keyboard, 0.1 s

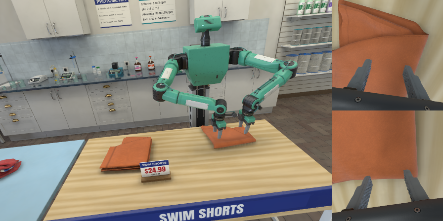R 276 658 950, -1 99 14, 18 14 -98, 56. L 456 658 985, -5 99 14, 17 15 -97, 56. Base. Camera 741, -4 44 90, 100 8 0

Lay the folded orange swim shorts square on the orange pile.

R> d3 f1 s9 j1 L> d3 f1 s9
